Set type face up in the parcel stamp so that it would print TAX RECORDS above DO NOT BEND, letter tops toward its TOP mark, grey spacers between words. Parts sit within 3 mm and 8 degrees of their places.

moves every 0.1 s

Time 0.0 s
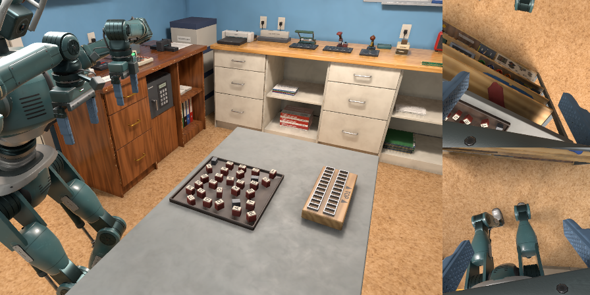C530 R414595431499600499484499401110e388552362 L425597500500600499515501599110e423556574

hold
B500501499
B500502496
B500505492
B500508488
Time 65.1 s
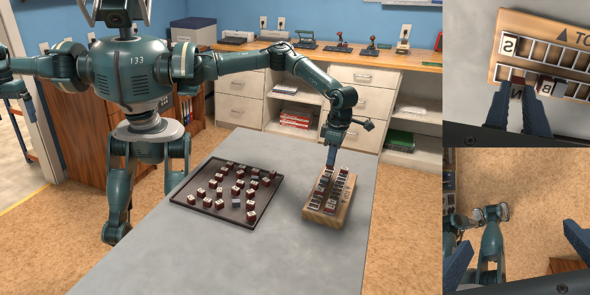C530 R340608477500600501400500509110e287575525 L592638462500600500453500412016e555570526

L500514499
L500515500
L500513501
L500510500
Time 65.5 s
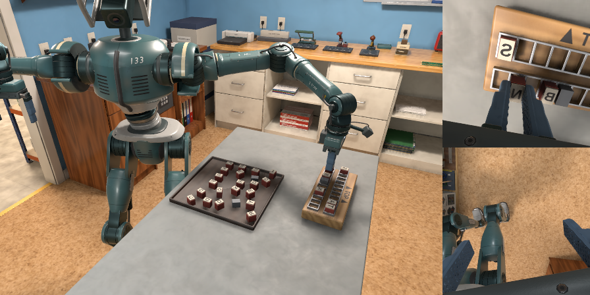C530 R340608477500600501400500509110e287575525 L592644462500600500452500412016e556570525

L500508500
L500504500
hold
hold
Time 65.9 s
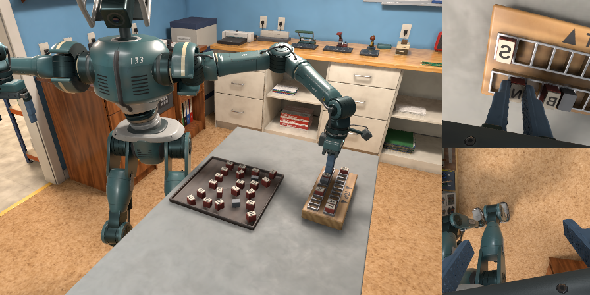C530 R340608477500600501400500509110e287575525 L592646462500600500452500412016e556571525

L500501500500500500510
L500501500500500500509
hold
hold
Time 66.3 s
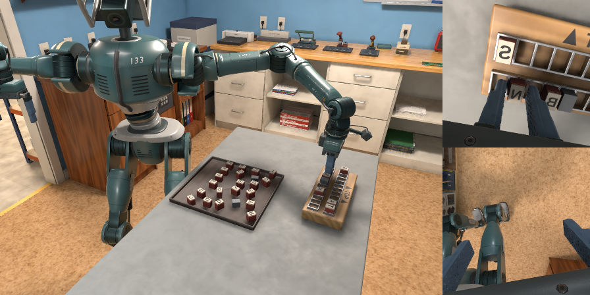C530 R340608477500600501400500509110e287575525 L592646462500600500452500412025e556571525

L500497500
L500491500
L498485500500501500500
L495483499500503500500
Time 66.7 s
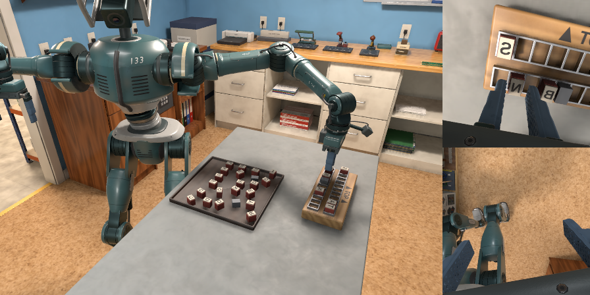C530 R340608477500600501400500509110e287575525 L591641462500600500451500413025e556570526

L485487496500510500507
L471494494501520500500
L456498491501529500500e499498508
L444500488500537501500e500502505
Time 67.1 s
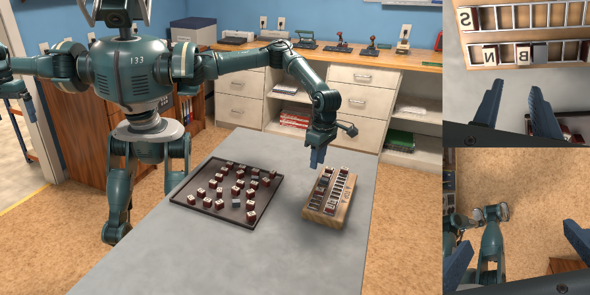C530 R340608477500600501400500509110e287575525 L577639459501600500425501434032e555568528

L437500487500542501500
L436500487500542501500
L435501487500543501500
L435501486500543501500
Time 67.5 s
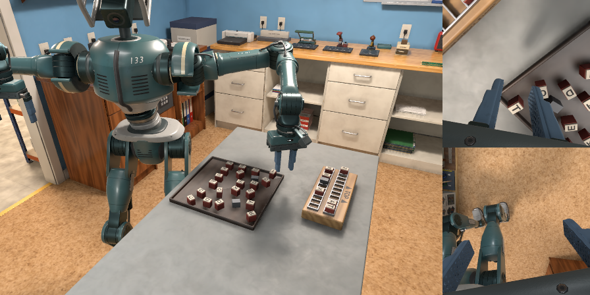C530 R340608477500600501400500509110e287575525 L549639453501600500400501491032e555569527

L434501486500543501500
L436502486501542501500
L441506488501539501500
L450513490500533501500
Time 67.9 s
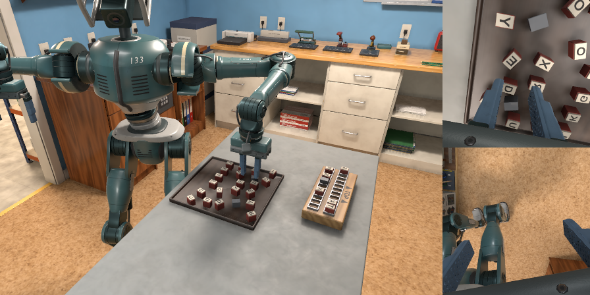C530 R340608477500600501400500509110e287575525 L523641447501600500413501549032e556576515

L463516493500524501500
L480513496500513501500
L491507498500506501500
L497503499
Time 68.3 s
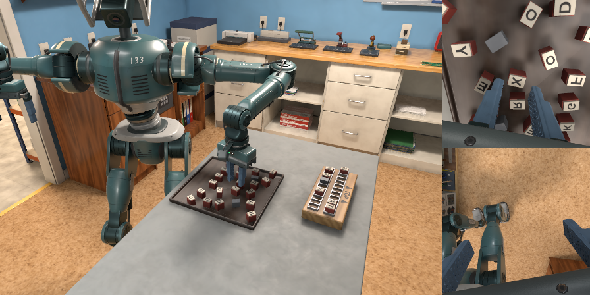C530 R340608477500600501400500508110e287575525 L515645445500600500423500564032e555581508

hold
hold
hold
L500504500
L500509500
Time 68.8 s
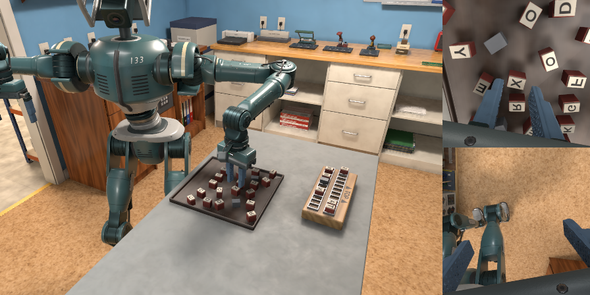C530 R340608477500600501400500509110e287575525 L515647445500600500423500564032e555581508

L500514500
L500515500
L500513500
L500508500
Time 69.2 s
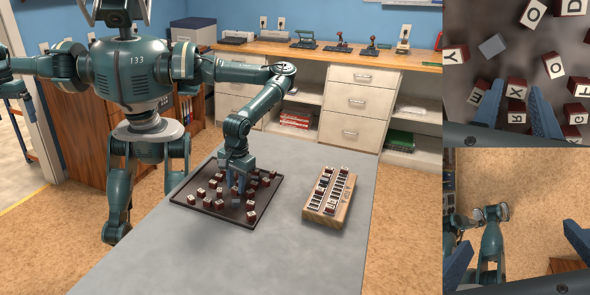C530 R340608477500600501400500509110e287575525 L515652445500600500423500564032e555582507

L500504500
L500501500500500500484
hold
L500500500
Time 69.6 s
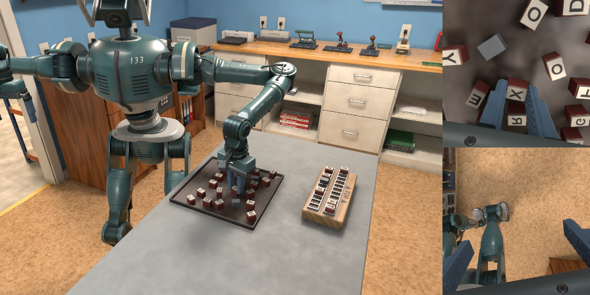C530 R340608477500600501400500509110e287575525 L515653445500600500423500564023e555582507

hold
L500499500
L500493500500500500492
L500484500
L500471500
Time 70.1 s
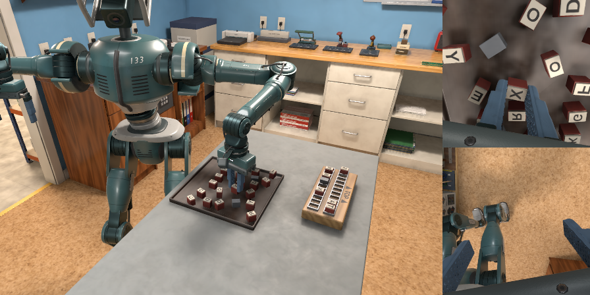C530 R340608477500600501400500509110e287575525 L515650445500600500423500564023e555582507

L501463499
L506468497
L515480495500499500500
L531492490500497500500
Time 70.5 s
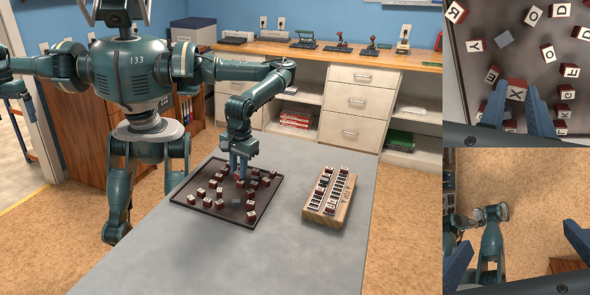C530 R340608477500600501400500509110e287575525 L518637444500600500423500564023e555579509

L546498486500496500500
L558500482500495499500
L565500480500494499500
L567501478500494499500
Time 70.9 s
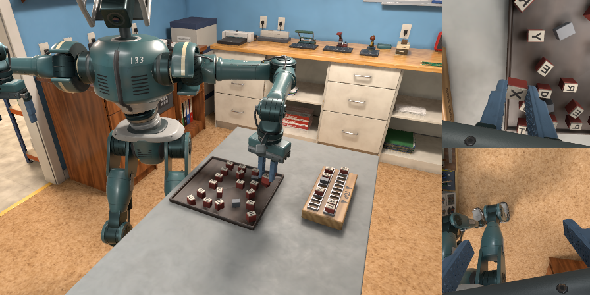C530 R340608477500600501400500509110e287575525 L541636437500600500418500558023e556578511

L567501478500495499500
L567501479500495499500
L566500479500494499500
L557503481500495499500e491510469
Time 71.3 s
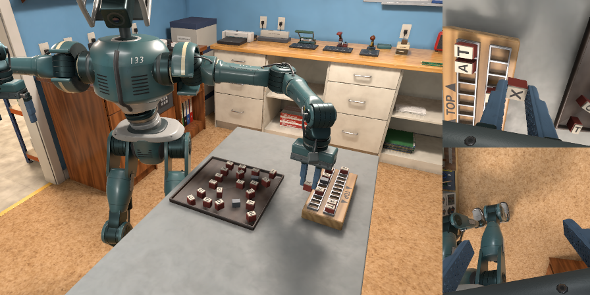C530 R340608477500600501400500509110e287575525 L570636429499600500414499551023e554583502

L546505485500496499500
L529503490
L515503495
hold
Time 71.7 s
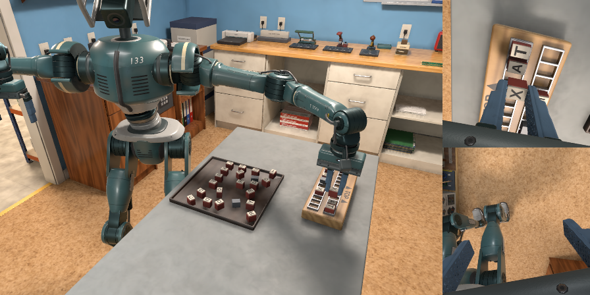C530 R340608477500600501400500509110e287575525 L584638425500600500412499548023e550585492

L501501499
L500500499
L500500500500499500500
hold
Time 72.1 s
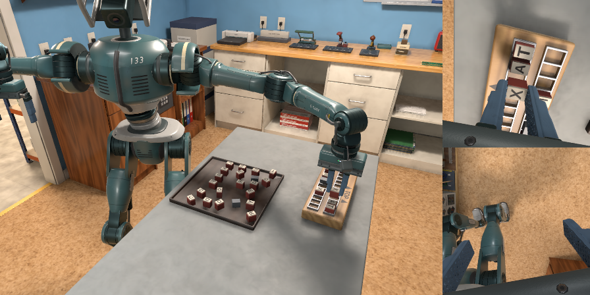C530 R340608477500600501400500509110e287575525 L584638425500600500412500547023e550586491

L500500500
L500501500
L500507500
L500513500
L500514500
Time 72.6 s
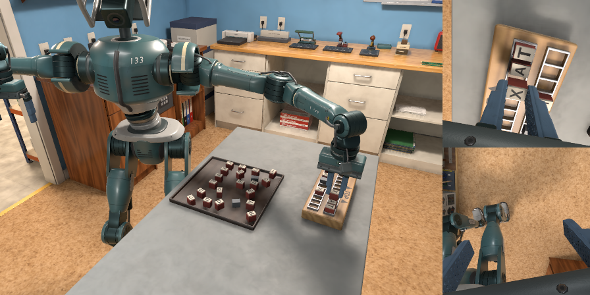C530 R340608477500600501400500509110e287575525 L584641425500600500412500547023e550586491

L500512500
L500510500
L500507500
L500504500
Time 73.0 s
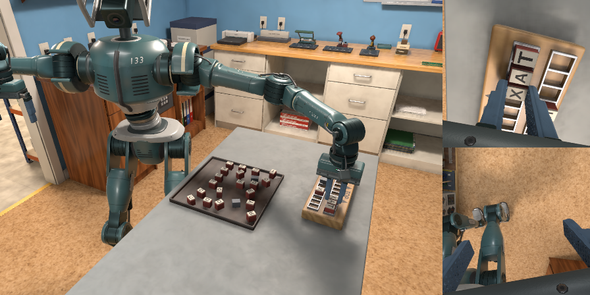C530 R340608477500600501400500508110e287575525 L584645424500600500412500547023e550587491

hold
hold
L500501500500500500510
L500501500500500500509
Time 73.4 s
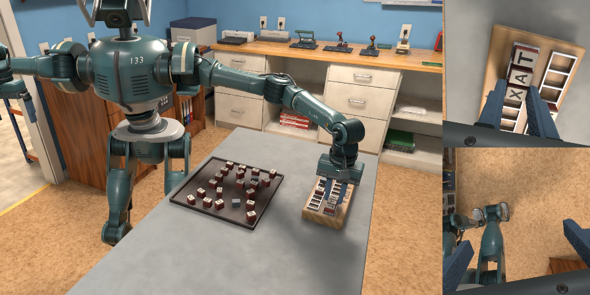C530 R340608477500600501400500509110e287575525 L584645424500600500412500547030e550587491

hold
hold
L500499500
L500494500
L500488500
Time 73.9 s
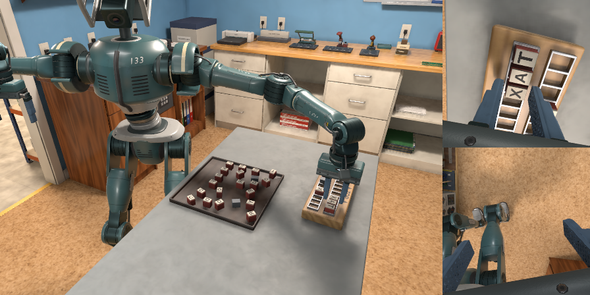C530 R340608477500600501400500509110e287575525 L584644425500600500412500547032e550587491

L497484500
L492483500500498500500
L480489502500495500500
L468496503500492500500
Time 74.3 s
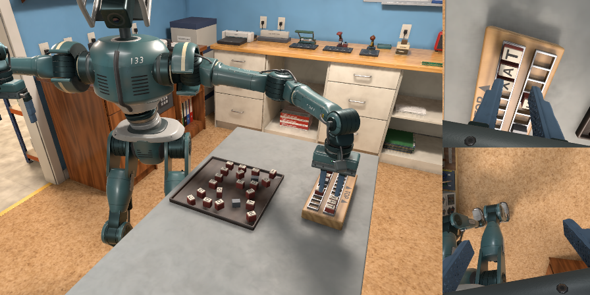C530 R340608477500600501400500509110e287575525 L578638425500600500410500543032e551585494

L455500505500489500500
L446501506500487500500
L442501507500486500500
L441500507500486500500
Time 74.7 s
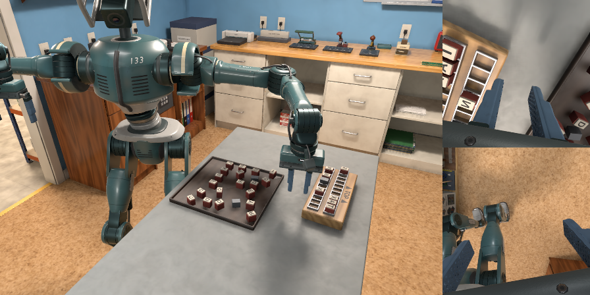C530 R340608477500600501400500509110e287575525 L555639427501600500403501525032e554583502

L441500506500486501500
L440501506500485501500
L441502506500485501500
L443503506500486501500
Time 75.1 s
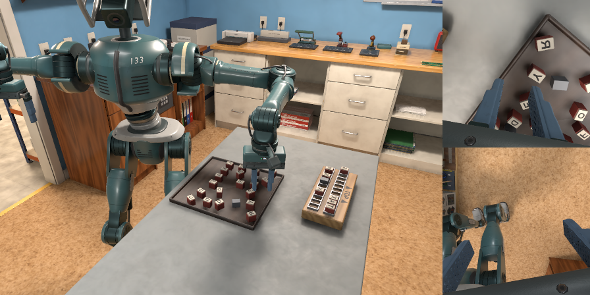C530 R340608477500600501400500509110e287575525 L530639430500600500400500504032e554584502

L450510505500488501500
L459516504500490500500
L474515503500494500500
L487510502500497501500
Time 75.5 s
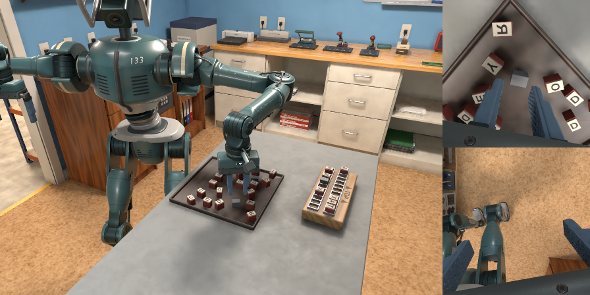C530 R340608477500600501400500508110e287575525 L516644431501600500400501492032e552587497

L495505501
hold
L500501500
hold
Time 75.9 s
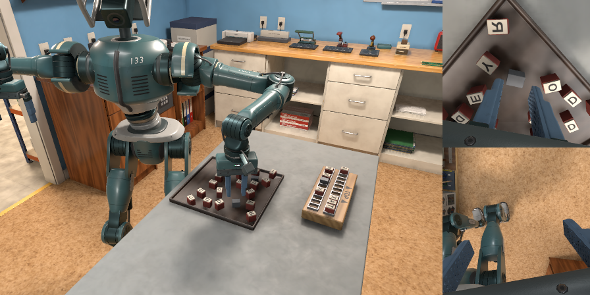C530 R340608477500600501400500509110e287575525 L515645431500600500400500491032e552588497

hold
hold
L500504500
L501509500
L501514500
